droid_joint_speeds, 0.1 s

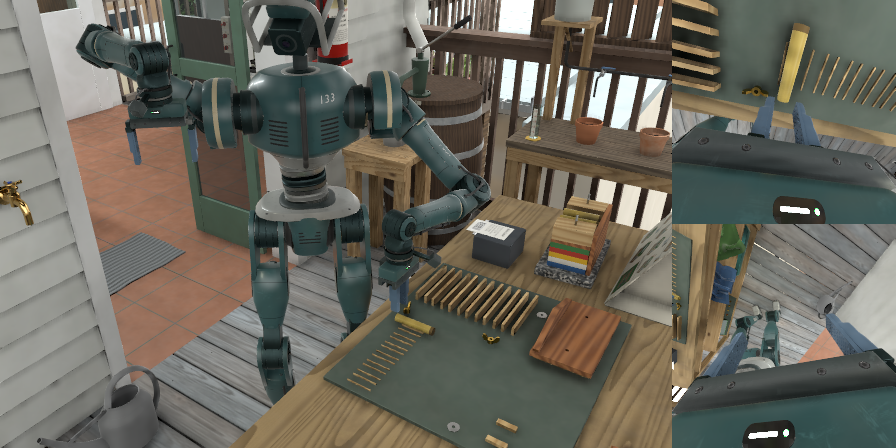R joints -10 128 33 112 -49 91 -143, 351 -300 444, 0 0 -100, 0 -100 0, 110. L joints 34 40 -50 108 -131 98 100, 410 203 65, 3 2 -100, 77 -64 1, 27. Torso joints 484. Base. Camera 1578 -11 920, -88 5 -47, 7 100 -3

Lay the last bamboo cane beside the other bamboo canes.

[0.00, -0.01, 0.00, 0.00, 0.00, 0.00, 0.00, 0.00, -0.10, -0.04, -0.08, -0.15, -0.13, -0.20, -0.05, 0.75, 0.000, 0.000, 0.000, 0.00]
